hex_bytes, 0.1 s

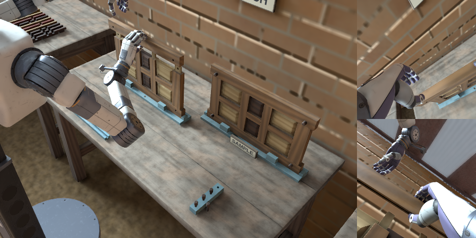R -160 774 1398, 62 0 78, -6 -100 5, 38, tips 15 19 124, 21 72 125, 4 72 125, -13 71 121, -27 70 109. L -265 709 1541, 0 100 0, -72 0 -70, 40, tips 15 -19 124, 21 -74 125, 4 -74 126, -13 -75 122, -28 -76 109. Base. Camera 1098, 0 66 75, 100 -1 0

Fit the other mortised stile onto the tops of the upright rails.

7F67EB830800800800C10800800800800800800800800800800800800800800800800800800800800800958800800800800800800800800800800800800800800800800800800
